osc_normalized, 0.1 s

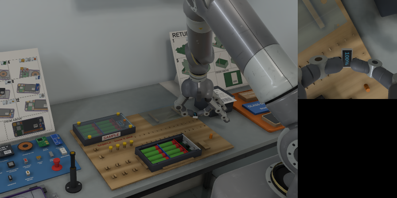R 624 -167 56, 13 -19 -97, -51 -85 10, 10, tips 0 -19 158, 30 112 167, 0 15 161, -30 112 167. Camera -261 594 720, 75 -47 -47, -49 -87 7

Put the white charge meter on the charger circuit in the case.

[-0.007, 0.010, 0.153, 0.000, -0.004, 0.063, 1.00, 0.000, 0.000, 0.000, 0.000, -0.015, 0.011, 0.000, 0.000, 0.000, 0.000, -0.010, 0.004]
